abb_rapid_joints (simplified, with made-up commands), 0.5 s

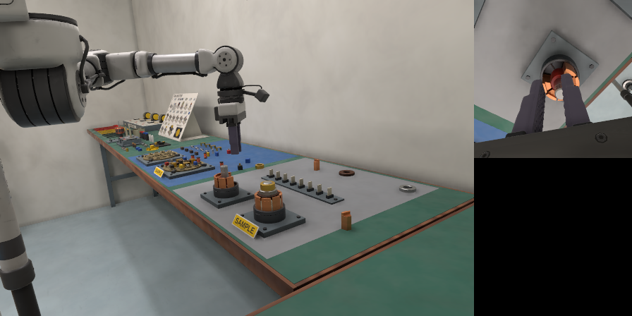R joints -75 99 88 120 81 87 -2, 643 106 137, 0 0 -100, -68 -74 0, 20. Torso joints 616. Base. Camera 240 -616 305, 47 85 -23, 86 -50 -8
MoveAbsJ [-75.5,99.0,88.3,120.2,81.1,86.9,-2.2], v10, fine, tool0;
g_MoveTo 20.1;
Set_torso [616.0];
Set_base [0.0,0.0,0.0];

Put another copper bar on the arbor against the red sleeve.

MoveAbsJ [-55.4,100.6,90.5,117.1,80.5,84.8,-31.7], v300, fine, tool0;
Set_base [0.1,0.0,0.0];
